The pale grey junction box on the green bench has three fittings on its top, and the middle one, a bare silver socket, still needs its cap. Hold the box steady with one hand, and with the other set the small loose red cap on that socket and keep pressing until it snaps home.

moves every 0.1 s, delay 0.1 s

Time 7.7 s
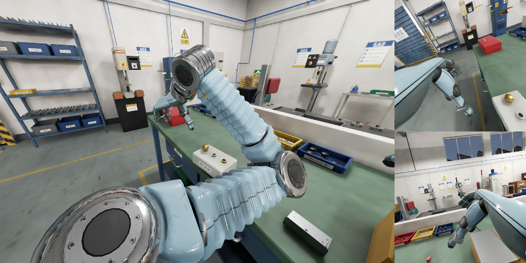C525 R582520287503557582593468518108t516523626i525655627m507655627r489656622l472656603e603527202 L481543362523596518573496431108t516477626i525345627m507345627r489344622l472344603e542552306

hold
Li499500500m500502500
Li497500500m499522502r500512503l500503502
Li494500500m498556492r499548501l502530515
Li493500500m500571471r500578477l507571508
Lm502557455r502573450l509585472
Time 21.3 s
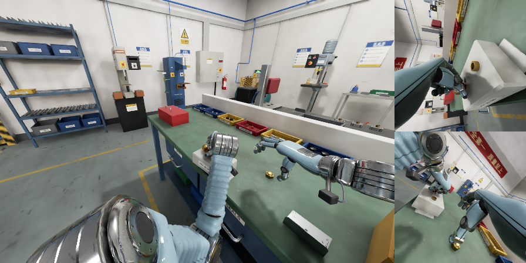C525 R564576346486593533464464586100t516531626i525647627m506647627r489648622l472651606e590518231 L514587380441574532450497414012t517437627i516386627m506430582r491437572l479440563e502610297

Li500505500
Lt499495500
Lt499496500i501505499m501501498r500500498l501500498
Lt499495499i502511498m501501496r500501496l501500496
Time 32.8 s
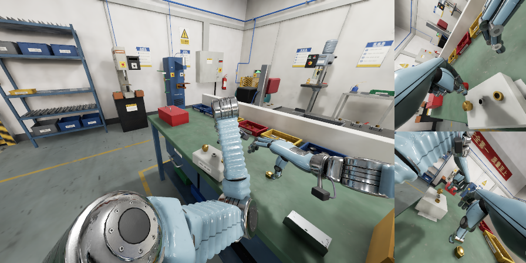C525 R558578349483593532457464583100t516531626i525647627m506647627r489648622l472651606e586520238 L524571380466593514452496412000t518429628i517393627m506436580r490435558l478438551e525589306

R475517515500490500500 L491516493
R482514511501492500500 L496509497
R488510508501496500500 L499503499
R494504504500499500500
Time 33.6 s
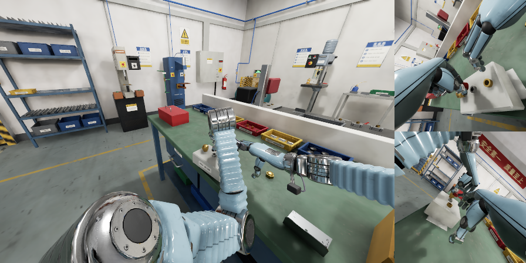C525 R546586357478593528443464574100t516531626i525647627m506647627r489648622l472651606e575529251 L519577376464593511457495410000t518429628i517393627m506436580r490435558l478438551e523594301

R501515498501500500500 Lt498489497i502513497r500500501
R500516499 Lt498488497i502515497
R500511499 Lt498487496r499500500
R500509499 Lt499487494i502514497
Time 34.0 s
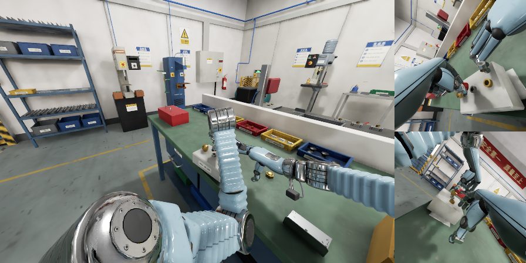C525 R546592357478593529443464574100t516531626i525647627m506647627r489648622l472651606e576533251 L519577376464593511457494410000t518429628i517395627m506435580r491435558l478438551e523594301

R501507499 Lm501501495
hold
R500505500 Lm502501496
hold
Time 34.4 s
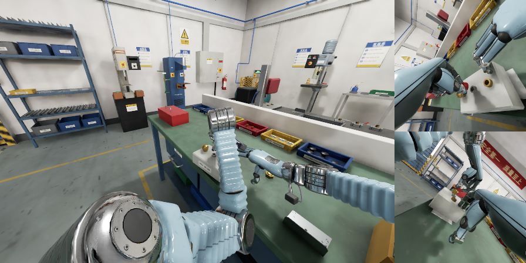C525 R546594357477593530443462573101t516531626i525648627m507649626r489648622l472651606e576535251 L519577376464593511457495410000t518428627i516394627m506437579r490435558l478438551e523594302

Rm500497502
Ri500498501
Rm499496502
Rm499496502
Rm499496502 L500501501
R500504500m499496502
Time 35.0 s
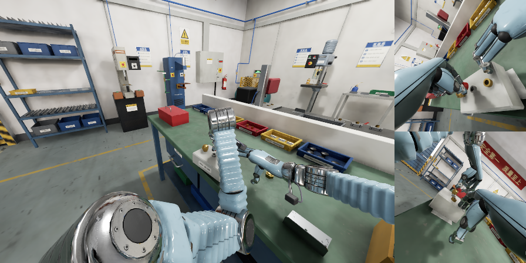C525 R546594357477592531443462573101t516531626i525648627m507649627r489648622l472651606e577536251 L519577376464593511457495410000t518428627i516394627m506438579r490435558l478438551e523594302

Rm499495502
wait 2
L500504501
L499509501
Rm500495502 L499511500
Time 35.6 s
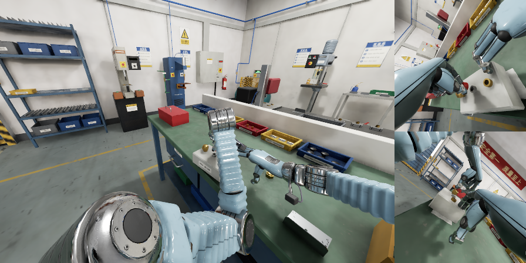C525 R546593357477592531443462573101t516531626i525647628m506648627r489648622l472651606e577536251 L519578376464593511457495410000t518428627i516394627m506438579r490435558l478438551e523595301

L499509500
L500508500
Rm499494502 L500507500
L500506501
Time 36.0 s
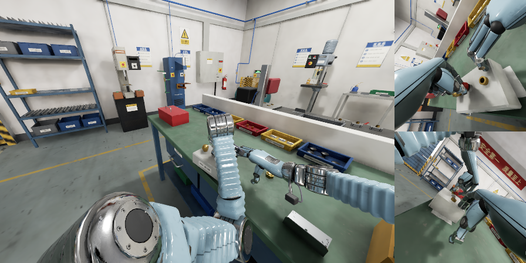C525 R547593357477592531443462573101t516531626i525647628m507648627r489648622l472651606e577536251 L519583376464593511457494410000t518428627i516394627m506438579r490435558l478438551e521598299

Ri499499499 L500505500
R500505500 L500505500t498488495i503515496m502501496
Rm500494502 L500507500
L500508500
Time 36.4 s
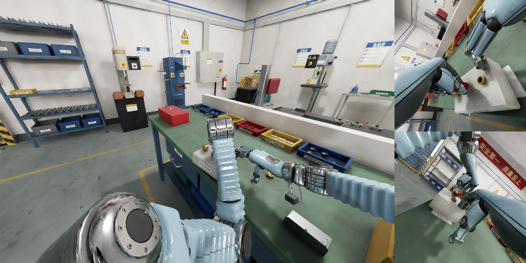C525 R546593357477592531443462573100t516531626i524646627m506648627r489648622l472651606e577536251 L519584377464593512457495410000t518428627i517394627m506438579r490435558l478438551e521599298

Ri501501500 L500509500
Ri501501501
hold
Rm500493502
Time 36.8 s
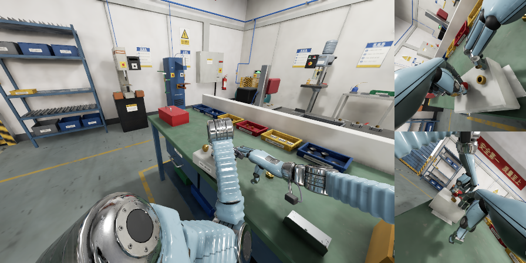C525 R547593357477592531443462573101t516531626i525647627m506648627r489648622l472651606e577536251 L519584377464593513458496410000t518428627i517394626m506439579r490435558l478438551e520599297

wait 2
L501504500
L501501500
Rm500493502 L501499500
L501498500
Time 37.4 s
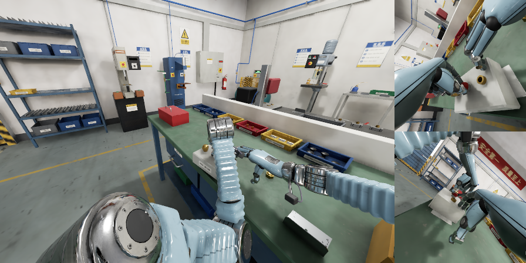C525 R546593357477592531443462573100t516531626i525647628m507648627r489648622l472651606e577536251 L519584377464593512458495410000t518428627i517394626m506439579r490435558l478438551e521599297

L501498500
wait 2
L501499500t499494498i501508499m501500498
Lt499500500i500501500m500501500l500500501
L501500500t500502500i500498500m500500499l500500501
Lt500503500i500497500m500500499l500500499
Ll501500499
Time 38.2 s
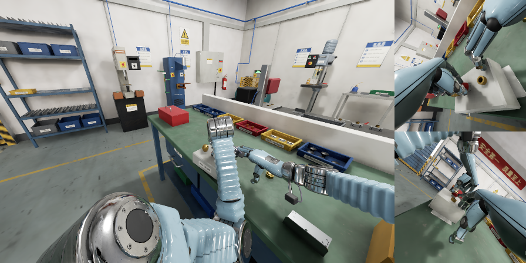C525 R546593357477592531443462573100t516531626i525647628m507647627r489648622l472651606e577536251 L519584377464593512457495410000t519431627i517392627m506440580r490435558l478438552e521599298

hold
Lt499501501i500501500m501498500r500501502l501500502
Lt498504500m501498500r500499504l500499504
Lt498497499m501498500r501500506l500501504
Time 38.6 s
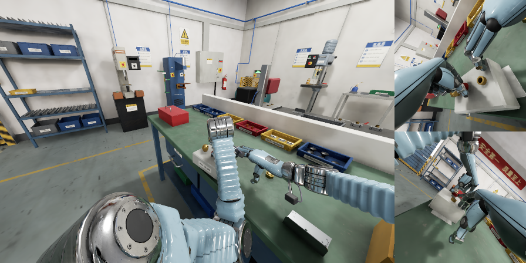C525 R546593357477592531443462573100t516531626i525647628m507648627r489648622l472651606e577536251 L519584377464593511457495410004t519435628i517391627m506437579r490436559l478438552e521598298

L500498500t498502499i499493501m501498500r501501504l501502507
L500491500t498506499i499489501m501498500r501502508l501501506
R500504499m499493501 L499482501m501498501r500501506l501499503
R500498499 L497470504r499500506l501499502
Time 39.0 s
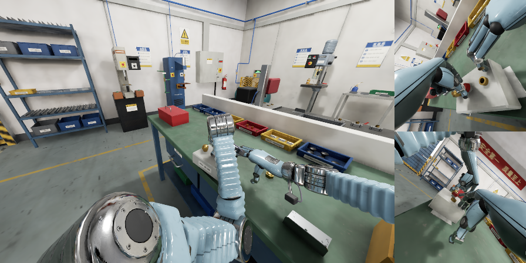C525 R546593357477592531443462573100t516531626i525647628m507648627r489648622l472651606e577536251 L519581377464593511457495410014t518439628i516383628m507435579r491437568l478439560e521597299

R501490499 L494462509m500498502r500500503
R502477497 L488460516t499501499m500498502r500500502l501501502e512462529
R503467494m500503500 L482464522m500498502e517456522
R508464485m501506499 L483473521m500498502e514462515
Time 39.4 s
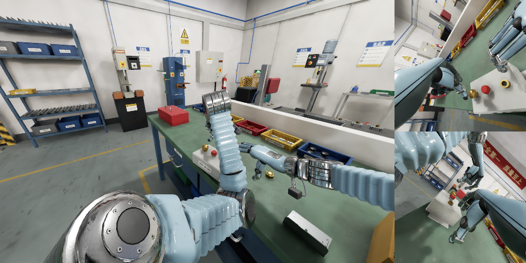C525 R547586356478593529443463574097t516531626i525647628m506641628r489648622l472651606e577530250 L515565382464593511457494410017t518440627i516381628m507433581r491437572l479439562e525585310

R513467476 L487482517l501500501e508473510
R516473470t500500499 L493491509e504487505
R517479468m500501500
R515485473
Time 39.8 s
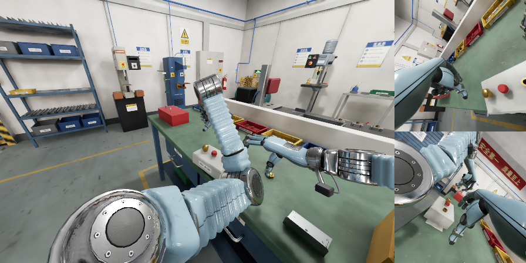C525 R553573345478593530443463574100t516531628i525647628m507647627r489648622l472651606e583517240 L510558388464593511457494410016t518439627i516381628m507432582r491437572l480439563e529572315

R511489481
R505494490t500501499
hold
hold
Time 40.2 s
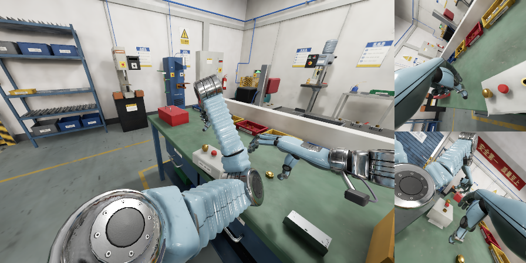C525 R557569338478593529443463574100t516530626i525647628m507647627r489648622l472651606e587511232 L510558388464593511457494410016t518439627i516381628m507431582r491437572l480439563e529572315

hold
hold
hold
hold
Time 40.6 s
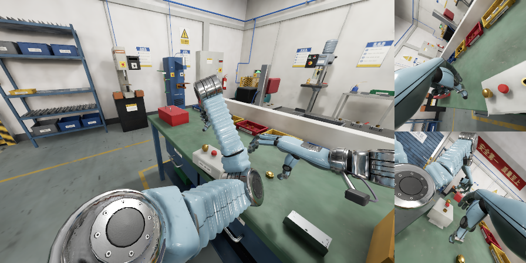C525 R557569338478593529443464574099t516531626i525647628m507647627r489648622l472651606e587511232 L510558388464593511457494410016t518439627i516381628m507431582r491437572l480439563e529572315

hold
hold
hold
hold
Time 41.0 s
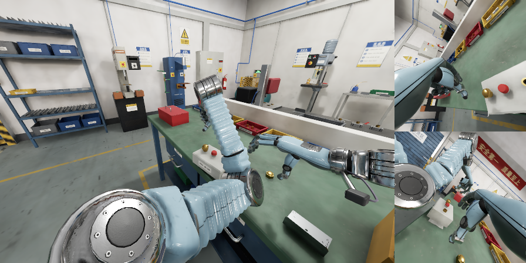C525 R557569338478593529443464574099t516531626i525647628m507647627r489648622l472651606e587511232 L510558388464593511457494410016t518439627i516381628m507431582r491437572l480439563e529572315

done
